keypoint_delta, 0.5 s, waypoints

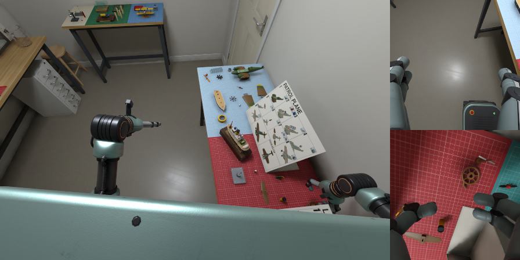R 545 765 100, 9 100 -3, 37 -6 -93, 47, tips 0 -33 130, 12 32 131, -12 32 131. L -229 545 360, -1 79 61, 99 9 -10, 126, tips 0 75 145, 12 -74 147, -12 -74 147. Base. Camera 863, 0 86 51, 100 0 0

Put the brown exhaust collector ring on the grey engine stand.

R507505496501501496495500494t500500500i500500500m500500500 L498500501502500497502501499 B500500500
